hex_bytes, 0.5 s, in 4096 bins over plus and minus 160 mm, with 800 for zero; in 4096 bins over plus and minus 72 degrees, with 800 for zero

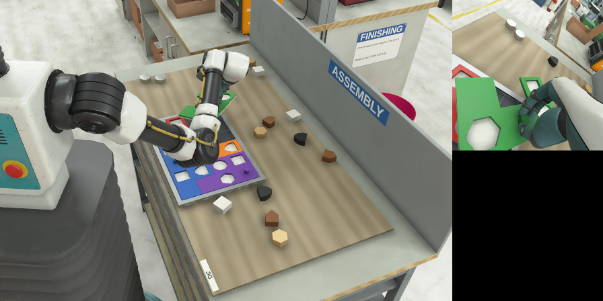R -34 919 1231, -5 100 -4, -38 2 93, 7, tips 14 35 124, 23 57 125, 6 57 125, -10 43 56, -22 41 51. Base. Camera 1021, 0 68 73, 100 0 0

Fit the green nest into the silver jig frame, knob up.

84C70E8557FC82D41BFFF812800800800800800800800800800800800800800800800800800
